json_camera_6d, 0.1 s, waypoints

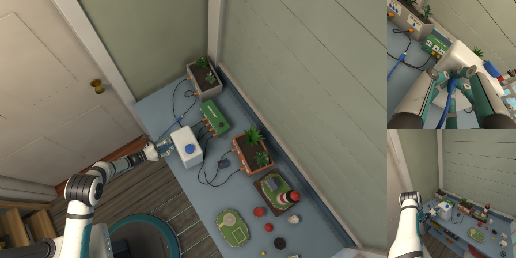R -117 75 1358, 86 -38 33, 42 91 -5, 10, tips 0 -12 145, 15 -5 143, 5 13 145, -7 10 143, -10 -5 143. Base. Camera 1474, -4 -32 -95
{"arm": {"position": [-0.117, 0.075, 1.358], "rotation": [0.283, -0.180, -0.942, 0.416, 0.908, -0.049], "gripper": 0.010, "thumb": [0.000, -0.012, 0.145], "index": [0.015, -0.005, 0.143], "middle": [0.005, 0.013, 0.145], "ring": [-0.007, 0.010, 0.143], "little": [-0.010, -0.005, 0.143]}, "base": [0.000, 0.000, 0.000]}

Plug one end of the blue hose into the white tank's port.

{"arm": {"position": [-0.112, 0.076, 1.359], "rotation": [0.114, -0.490, -0.864, 0.414, 0.814, -0.407], "gripper": 0.014, "thumb": [0.000, 0.011, 0.128], "index": [-0.011, 0.004, 0.122], "middle": [-0.009, -0.020, 0.118], "ring": [0.010, -0.009, 0.124], "little": [0.015, 0.006, 0.123]}, "base": [0.000, 0.000, 0.001]}
